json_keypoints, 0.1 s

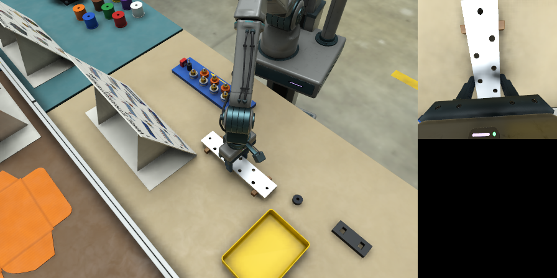R 604 114 27, -1 1 -100, 97 -26 -1, 56. Base. Camera 1035 323 883, -45 -32 -83, -53 85 -4
{"arm": {"points": [605.6, 112.9, 147.4, 567.7, 123.7, 27.8, 640.9, 103.9, 26.9]}, "base": [0.0, 0.0, 0.000]}

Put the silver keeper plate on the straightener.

{"arm": {"points": [596.5, 101.1, 179.2, 563.9, 110.6, 59.6, 627.2, 93.4, 58.9]}, "base": [-0.1, 0.0, 0.000]}
